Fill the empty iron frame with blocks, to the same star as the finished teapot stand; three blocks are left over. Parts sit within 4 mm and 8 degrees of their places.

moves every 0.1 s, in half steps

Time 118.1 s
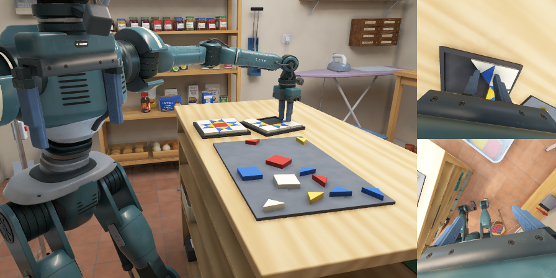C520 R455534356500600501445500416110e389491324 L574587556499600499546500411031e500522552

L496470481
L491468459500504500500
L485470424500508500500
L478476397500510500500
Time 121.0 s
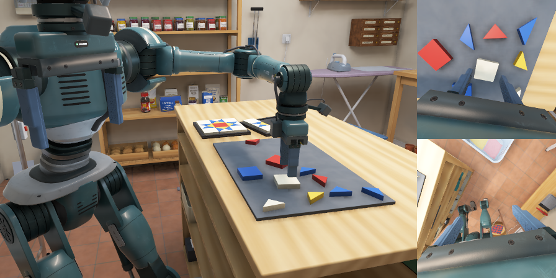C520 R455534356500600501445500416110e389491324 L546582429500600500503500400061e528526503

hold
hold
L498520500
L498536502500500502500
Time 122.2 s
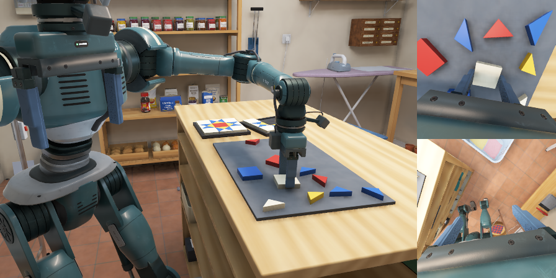C520 R455534356500600501445500416110e389491324 L545590429499600500503500400053e528529503

hold
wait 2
L500488500
L502476504
L503468525500506500500
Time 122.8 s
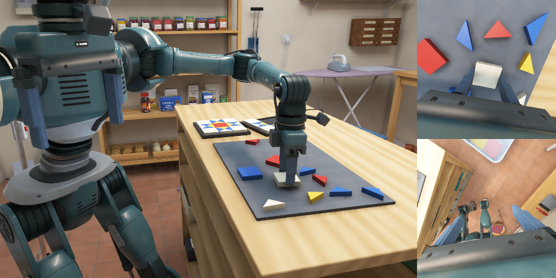C520 R455534356500600501445500416110e389491324 L545588429499600500503500400052e528528503

L506468551500512500500
L512472584500518500500
L518478607500524500500e475482590
L518486619500528500500e466480597
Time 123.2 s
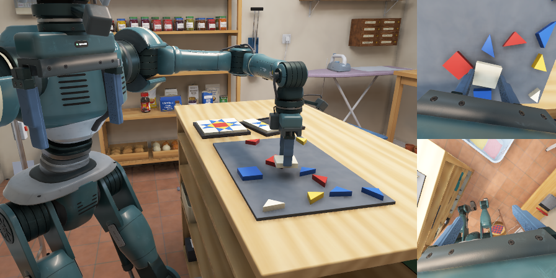C520 R455534356500600501445500416110e389491324 L547582442500600499493499400052e524525517

L516490621502528500500
L516492621502528500500
L518494621500528500500
L518498621500526500500
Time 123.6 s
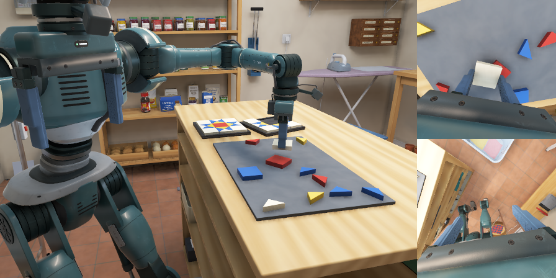C520 R455534356500600501445500416110e389491324 L551580471500600499470499405052e514523537

L516498621502526500500
L518498619502528500500
L520498621502528500500
L518500621500528500500
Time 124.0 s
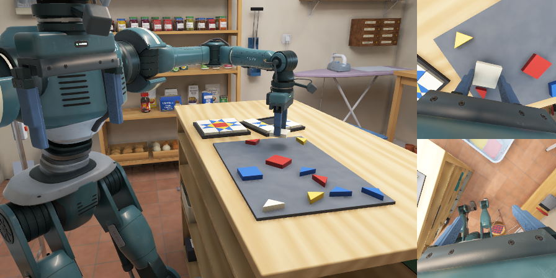C520 R455534356500600501445500416110e389491324 L555579496500600500452500412052e503522550

L518502621500528500500
L518502621500528500500
L518502621502528500500
L518504621502528500500
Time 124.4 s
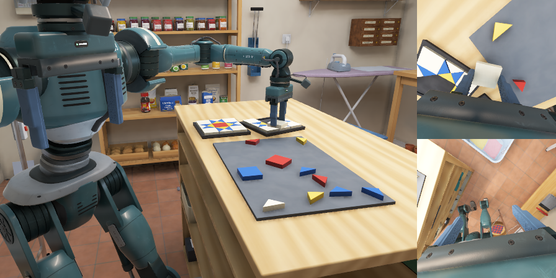C520 R455534356500600501445500416110e389491324 L559580522499600499435499424052e493521557

L518504619502528498500
L518506621500528498500
L518508621500528500500
L518510621502528500500
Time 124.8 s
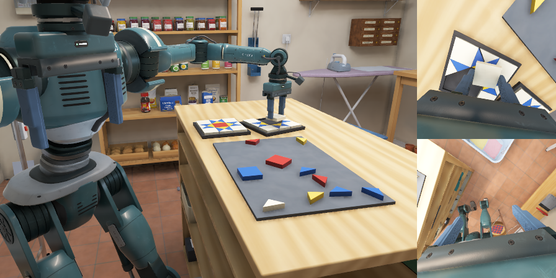C520 R455534356500600501445500416110e389491324 L562581544500600499423499436052e489520560

L516510617502528498500
L514512600502524498500
L513512578502518500500
L509512547502512500500
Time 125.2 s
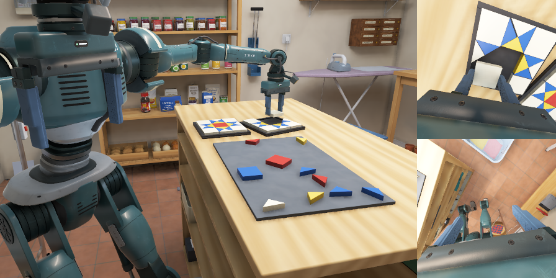C520 R455534357500600501445500416110e389491324 L566583568500600500412500452052e491521558

L505510523
hold
hold
L500500500
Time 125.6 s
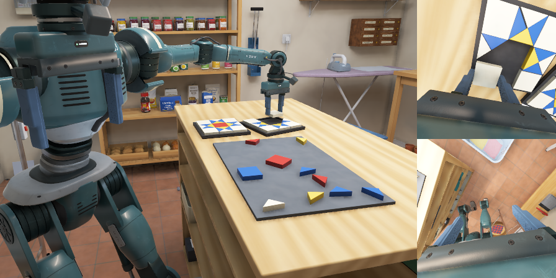C520 R455534356500600501445500416110e389491324 L566585571500600500411500454052e493521558

hold
hold
hold
L500504500500502500500
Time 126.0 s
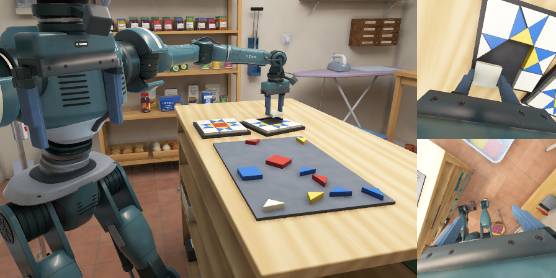C520 R455534356500600501445500416110e389491324 L566585571500600500411500454052e493521558

L500512500
L500522500
L500526500
L500520500
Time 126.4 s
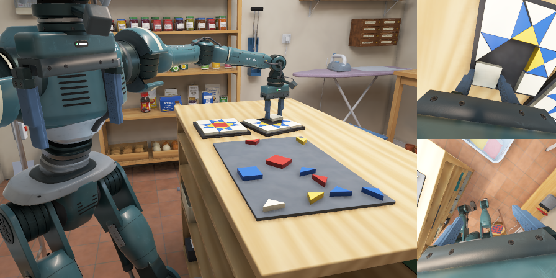C520 R455534356500600501445500416110e389491324 L566589571500600500411500455052e493521557

hold
L500502502
L502502504
L502502504
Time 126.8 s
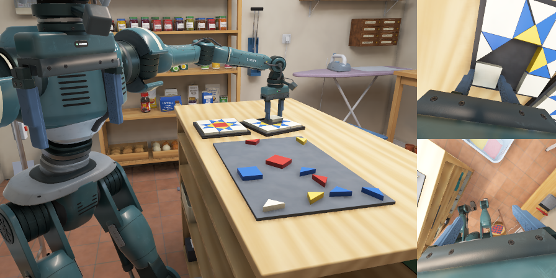C520 R455534356500600501445500416110e389491324 L566590572500600500411500455052e494521557

hold
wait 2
L500500500500500502510
L500500500500500502506
hold
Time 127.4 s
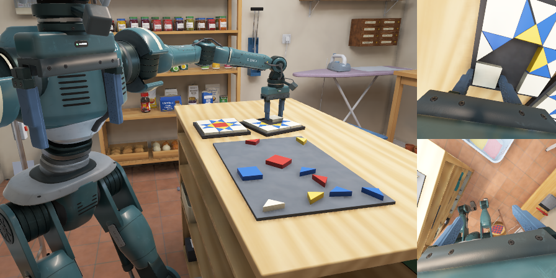C520 R455534356500600501445500416110e389491324 L566590572499600500411499455058e494522556

hold
L500496502
L500484502
L498470498500500498476
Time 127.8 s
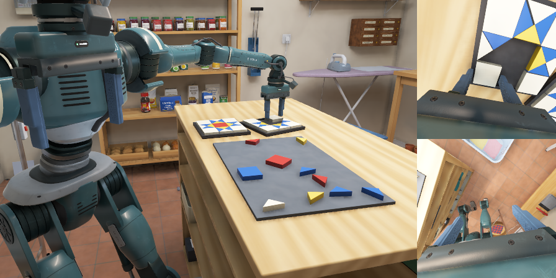C520 R455534356500600501445500416110e389491324 L566588572499600500411499455054e494522557

L496464479500506498500
L491466455498514500500
L485472420500524502500
L478478393500530500500
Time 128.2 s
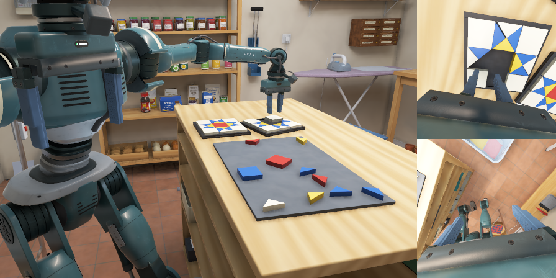C520 R455534357500600501445500416110e389491324 L564581560500600500406500467034e490520559

L474484380500534500500
L472488376498536500500
L474492376498538502500
L475492374500538502500
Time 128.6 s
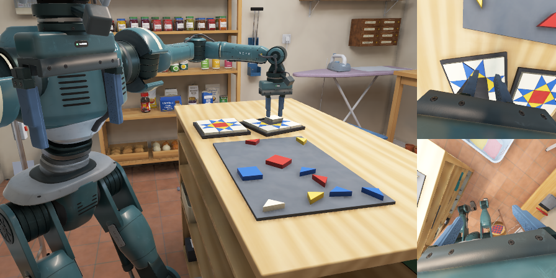C520 R455534356500600501445500416110e389491324 L559579538500600500401500489034e487519561

L475494374500536502500
L475494374498536500500
L474496376498536500500
L474496376500536502500
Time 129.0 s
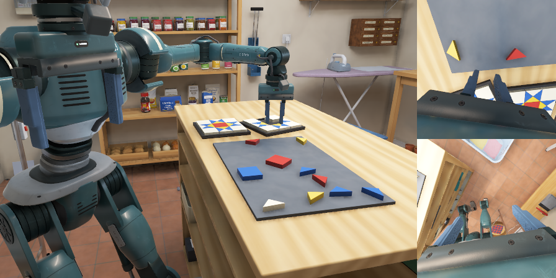C520 R455534356500600501445500416110e389491324 L554577511500600500401500515034e493520557

L474498376500536502500
L474498376498538500500
L474500378498536500500e558512448
L474500376500536500500e564510437
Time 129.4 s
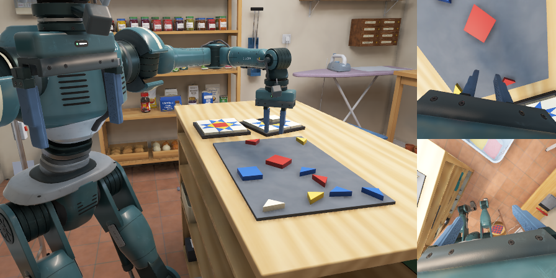C520 R455534356500600500445500416110e389491324 L548577486500600500409500541034e505524548

L474500376500536500500e563510429
L476500378500536500500e560512422
L476500376498536500500e556510414
L474502376498538500500
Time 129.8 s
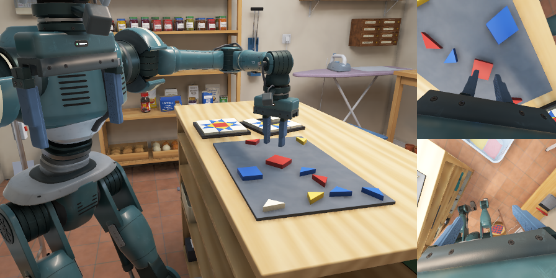C520 R455534357500600500445500416110e389491324 L542577456500600500425500566034e518526531

L474504376500538500500
L474504376500536500500
L474506376500536500500
L474506378498536500500
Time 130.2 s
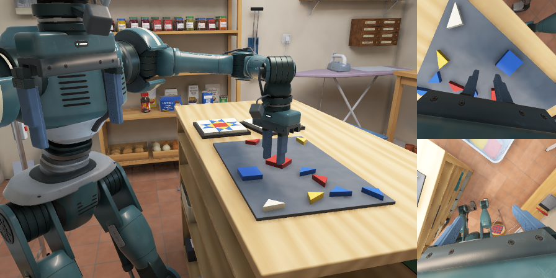C520 R455534356500600500445500416110e389491324 L537578430500600501446499584034e527528508

L474508378498536500500
L476510380498534500500
L478514397500530500500
L483514419500524500500
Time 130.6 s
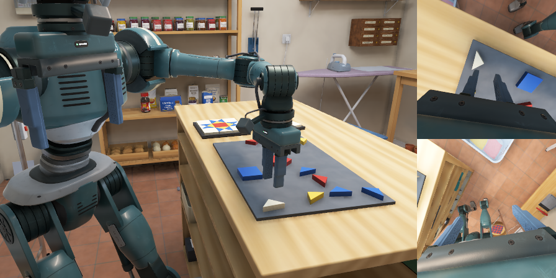C520 R455534356500600500445500416110e389491324 L532580409499600501464499593034e528530484

L492514451498516500500
L497510477
hold
L500502500
hold
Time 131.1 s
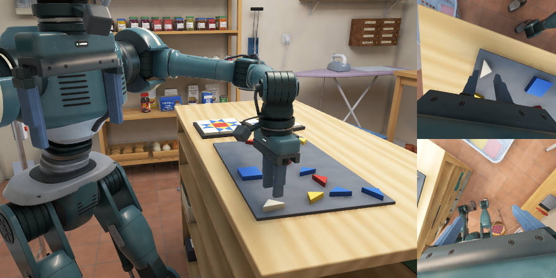C520 R455534356500600501445500416110e389491324 L531582402500600500471500596034e527531478

hold
hold
L500518500
L498536500
L498538500502502500500
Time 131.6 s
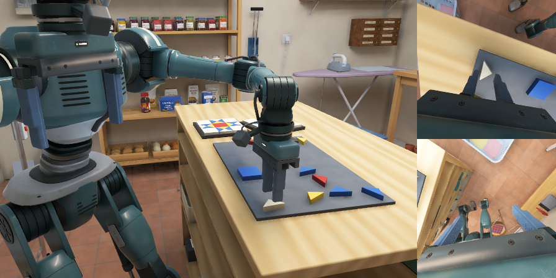C520 R455534356500600501445500416110e389491324 L531585402500600500471500596034e527532478

L498528500
L500514500500500500500
hold
L500500500
